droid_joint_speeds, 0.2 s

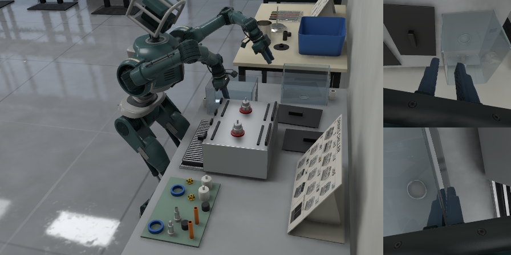R joints 120 -9 -115 104 -82 58 96, 348 107 111, 26 5 -96, 22 -98 0, 3. L joints 122 70 -107 116 -101 82 45, 480 341 245, 49 13 -86, -2 99 14, 26. Torso joints 266. Base. Camera 1187 -1541 1158, -45 70 -55, 86 50 -7

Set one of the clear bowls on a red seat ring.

[0.22, 0.28, 0.28, 0.04, 0.30, 0.27, -0.29, 1.00, 0.00, -0.01, 0.00, 0.00, 0.00, 0.01, 0.01, 0.77, 0.000, 0.000, 0.000, 0.00]
